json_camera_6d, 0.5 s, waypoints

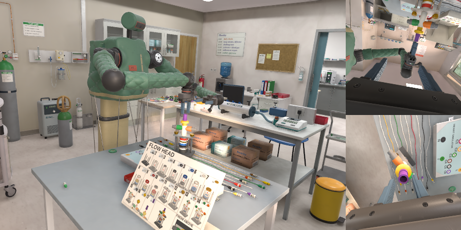R 81 -22 1614, -5 97 23, -69 13 -71, 43. L 210 -95 1822, -71 12 -69, 70 20 -68, 80. Base. Camera 642, 5 -97 -23
{"right": {"position": [0.081, -0.022, 1.614], "rotation": [0.723, 0.196, -0.662, -0.689, 0.134, -0.713], "gripper": 0.043}, "left": {"position": [0.210, -0.095, 1.822], "rotation": [-0.057, 0.971, 0.232, 0.703, 0.204, -0.682], "gripper": 0.080}, "base": [0.000, 0.000, 0.000]}

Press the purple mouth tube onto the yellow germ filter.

{"right": {"position": [0.084, -0.090, 1.598], "rotation": [0.723, 0.199, -0.661, -0.689, 0.133, -0.713], "gripper": 0.085}, "left": {"position": [0.210, -0.095, 1.822], "rotation": [-0.055, 0.971, 0.233, 0.703, 0.203, -0.682], "gripper": 0.080}, "base": [0.000, 0.000, 0.000]}
